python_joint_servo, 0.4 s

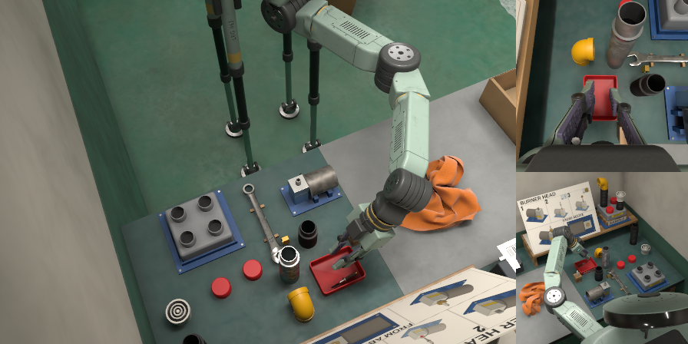R joints -29 94 80 61 66 82 -126, 881 -146 107, 2 -51 -86, -100 -4 0, 24. Torso joints 586. Camera 1213 -384 1184, -49 12 -87, 35 93 -7
arm.servo_j([-0.499, 1.639, 1.403, 1.061, 1.153, 1.434, -2.191])
arm.gripper.move(0.024)
torso.move(0.586)

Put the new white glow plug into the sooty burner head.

arm.servo_j([-0.525, 1.817, 1.487, 1.177, 1.226, 1.607, -2.311])
arm.gripper.move(0.031)
